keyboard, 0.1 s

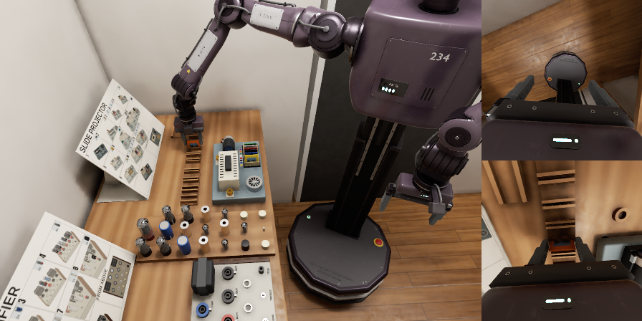R -234 817 890, 0 100 1, 100 0 4, 54. L 410 667 424, 0 100 0, -93 0 37, 110. Base. Camera 864, -3 73 69, 100 4 0

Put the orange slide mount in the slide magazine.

R> x16
